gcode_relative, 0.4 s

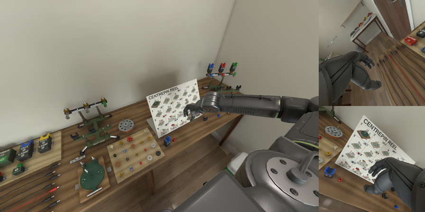R 421 -404 1043, -4 4 -100, 99 -14 -5, 33, tips 12 17 104, 20 62 105, 5 62 106, -8 34 55, -18 33 50. L 471 687 1106, -1 0 -100, 8 -100 0, 44, tips 12 -11 105, 20 -67 105, 6 -68 105, -8 -34 55, -18 -33 50. Base. Head -30 43. Camera 126 -39 1542, 63 -37 -68, -51 -86 0

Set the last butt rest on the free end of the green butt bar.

T1 G91 G1 X-2.0 Y-1.5 Z0.2 A0.1 B-0.1 C0.0 S32.4
T2 G91 G1 X-2.0 Y-1.5 Z1.9 A0.0 B0.0 C0.0 S44.4
